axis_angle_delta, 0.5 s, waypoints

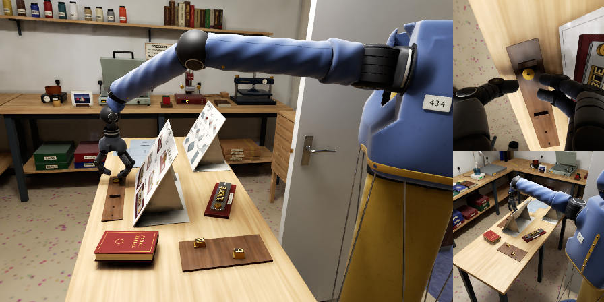R 267 -1154 47, -1 -1 -100, -33 94 -1, 33, tips 0 -28 158, 15 27 160, -15 27 160. Base. Camera 1184 -284 624, -87 -35 -35, -39 92 6

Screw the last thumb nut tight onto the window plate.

position: -0.5 -0.1 -3.5; rotation: 0.28 -0.01 -0.96 2.0; gripper: 3.3; thumb: 0.0 0.0 0.0; index: 0.0 0.0 -0.1; middle: 0.0 0.0 0.0
base: 0.0 0.0 0.0
